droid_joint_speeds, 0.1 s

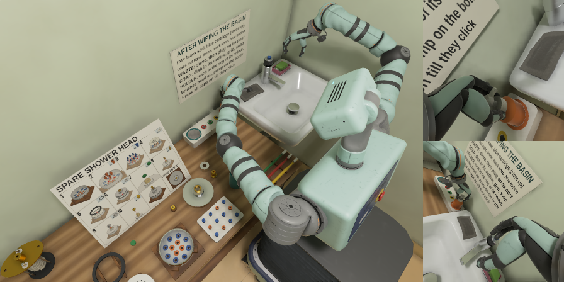R joints 78 99 -39 98 130 -88 31, 522 -383 311, 0 0 -100, 94 34 0, 52, tips 12 7 105, 17 71 106, 3 71 105. L joints 97 7 -55 46 69 -78 61, 667 -118 114, 2 -1 -100, -94 34 -2, 23, tips 11 -19 104, 20 -54 105, 5 -55 105. Torso joints 165. Base. Camera 50 517 968, 46 -39 -80, -69 -73 -4

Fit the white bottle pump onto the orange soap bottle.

[-0.01, 0.03, 0.01, 0.03, 0.01, 0.02, 0.00, 0.36, 0.000, 0.000, 0.000, 0.000, 0.000, 0.000, 0.000, 0.000, 0.000, -0.01, 0.02, 0.00, 0.04, -0.01, 0.00, 0.01, 0.70, 0.001, 0.010, 0.003, 0.000, 0.000, 0.000, 0.002, -0.011, 0.002, 0.002, 0.000, 0.000, 0.00]
